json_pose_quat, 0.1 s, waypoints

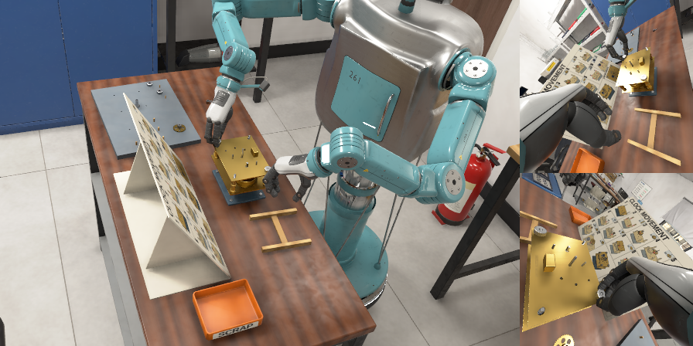R 518 -173 969, 4 1 -100, 94 35 4, 7, tips 13 36 124, 24 61 126, 6 55 125. L 559 123 1031, -1 0 -100, -42 91 0, 33, tips 16 -23 124, 21 -71 126, 4 -71 126. Base. Camera 1267 646 1892, -55 -48 -68, -73 67 12
{"right": {"position": [0.518, -0.173, 0.969], "rotation": [0.013, 0.569, 0.822, 0.016], "gripper": 0.007, "thumb": [0.013, 0.036, 0.124], "index": [0.024, 0.061, 0.126], "middle": [0.006, 0.055, 0.125]}, "left": {"position": [0.559, 0.123, 1.031], "rotation": [0.003, 0.214, -0.977, 0.000], "gripper": 0.033, "thumb": [0.016, -0.023, 0.124], "index": [0.021, -0.071, 0.126], "middle": [0.004, -0.071, 0.126]}, "base": [0.000, 0.000, 0.000]}

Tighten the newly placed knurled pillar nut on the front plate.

{"right": {"position": [0.518, -0.169, 0.970], "rotation": [0.020, 0.794, 0.608, 0.015], "gripper": 0.000, "thumb": [0.018, 0.047, 0.120], "index": [0.022, 0.051, 0.122], "middle": [0.006, 0.052, 0.123]}, "left": {"position": [0.558, 0.123, 1.031], "rotation": [0.001, 0.217, -0.976, 0.000], "gripper": 0.034, "thumb": [0.015, -0.022, 0.125]}}
